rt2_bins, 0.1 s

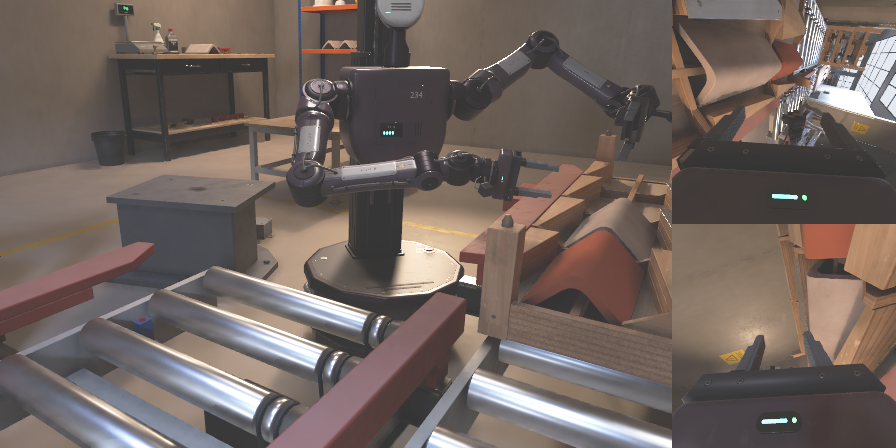R 485 241 638, 41 91 -10, -20 -1 -98, 56. L 360 531 711, 60 -69 -40, 30 -26 92, 110. Camera 1549 -483 919, -93 19 -31, 20 98 0

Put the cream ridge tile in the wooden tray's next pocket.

1 128 128 128 128 128 128 126 128 128 128 128 128 128 0
